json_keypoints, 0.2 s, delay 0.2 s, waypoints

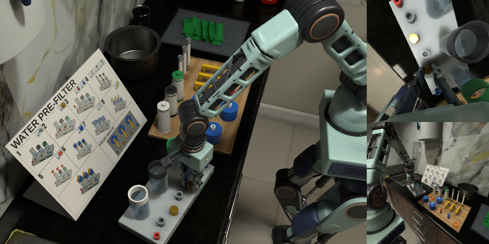R 461 229 60, 0 0 -100, 89 -46 0, 24. Base. Camera 370 883 1082, 11 -65 -75, -98 -17 0
{"arm": {"points": [460.5, 228.6, 179.6, 441.4, 239.1, 59.6, 480.0, 218.9, 59.6]}, "base": [0.0, 0.0, 0.000]}

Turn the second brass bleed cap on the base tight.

{"arm": {"points": [459.9, 228.5, 179.9, 457.2, 237.7, 59.9, 461.6, 218.2, 60.0]}, "base": [0.4, 0.5, 0.000]}
